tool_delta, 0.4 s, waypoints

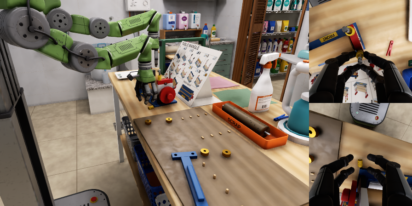R -44 383 914, 1 100 0, -60 0 80, 32, tips 19 -24 146, 18 24 146, -18 24 146, -18 -24 146. L -13 289 1222, -2 100 1, -3 -1 100, 13, tips 18 13 146, 18 -17 147, -18 -6 147, -18 6 147. Base. Camera 443, -1 40 91, 100 1 0

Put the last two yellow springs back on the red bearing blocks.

R500500500500500500501t500500500i500500500m500500500r500500500 L500500500500500500508t500506500i500493500m500492500r500508500 B500500500
